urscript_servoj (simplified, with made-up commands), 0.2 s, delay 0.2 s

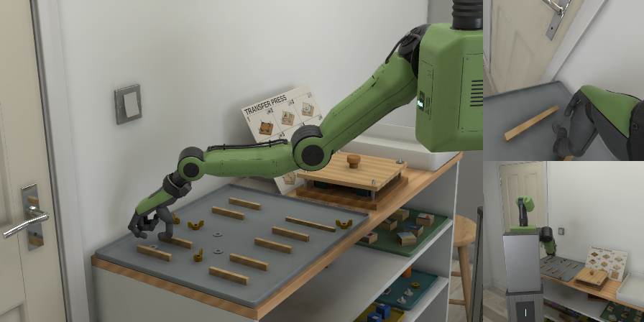R joints 44 7 45 -53 8, 712 -247 25, 0 0 -100, 98 -20 0, 14, tips 17 26 106, 17 67 107, 6 43 74, -10 40 65. Torso joints 782. Base. Camera 631 1408 766, -8 -95 -31, -100 9 -2
servoj([0.7668, 0.1262, 0.7874, -0.9174, 0.1472])
rq_move(217)
set_thumb([0.017, 0.026, 0.106])
set_index([0.017, 0.067, 0.107])
set_middle([0.006, 0.043, 0.074])
set_ring([-0.010, 0.040, 0.065])
set_torso([0.782])
set_base([0.000, 0.000, 0.0000])

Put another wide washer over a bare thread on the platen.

servoj([0.7758, 0.1260, 0.7552, -0.8946, 0.1467])
rq_move(210)
set_thumb([0.017, 0.025, 0.106])
set_index([0.017, 0.070, 0.108])
set_middle([0.006, 0.044, 0.075])
set_ring([-0.010, 0.040, 0.066])
